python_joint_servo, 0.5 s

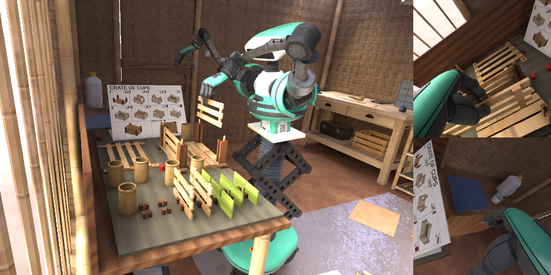R joints 127 88 -76 118 -102 110 -125, 387 -421 381, 0 1 -100, 82 -57 0, 96, tips 15 -12 123, 21 106 124, 4 106 125, -13 107 122, -28 104 102. L joints -23 142 62 134 90 -67 102, 391 48 279, 6 -11 -99, -99 -11 -5, 1, tips 16 -40 124, 21 -56 123, 4 -57 126, -10 -40 66, -21 -39 59. Torso joints 241. Base. Camera 793 1184 512, -32 -89 -32, -95 31 8
right.servo_j([2.225, 1.538, -1.334, 2.059, -1.786, 1.918, -2.188])
right.gripper.move(0.096)
right.move_thumb(0.015, -0.012, 0.123)
right.move_index(0.021, 0.106, 0.124)
right.move_middle(0.004, 0.106, 0.125)
right.move_ring(-0.013, 0.107, 0.122)
right.move_little(-0.028, 0.104, 0.102)
left.servo_j([-0.406, 2.485, 1.087, 2.344, 1.572, -1.172, 1.780])
left.gripper.move(0.001)
left.move_thumb(0.016, -0.040, 0.124)
left.move_index(0.021, -0.056, 0.123)
left.move_middle(0.004, -0.057, 0.126)
left.move_ring(-0.010, -0.040, 0.066)
left.move_little(-0.021, -0.039, 0.059)
torso.move(0.241)
base.move(0.000, 0.000, 0.000)

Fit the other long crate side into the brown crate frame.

right.servo_j([2.224, 1.541, -1.334, 2.061, -1.786, 1.916, -2.189])
left.servo_j([-0.557, 2.548, 1.232, 2.353, 1.521, -1.271, 1.886])
left.gripper.move(0.000)
left.move_thumb(0.017, -0.056, 0.119)
left.move_index(0.021, -0.048, 0.120)
left.move_middle(0.005, -0.050, 0.123)
